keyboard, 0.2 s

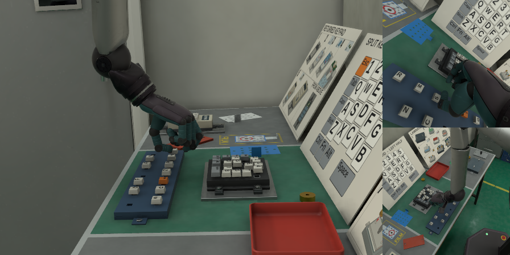R -44 297 972, 2 100 0, 100 -2 -6, 10, tips 18 29 107, 18 64 108, 7 44 74, -10 40 66, -21 39 60. Base. Camera 341, -1 24 97, 100 5 0

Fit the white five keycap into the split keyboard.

> a8 f10 w2 j1
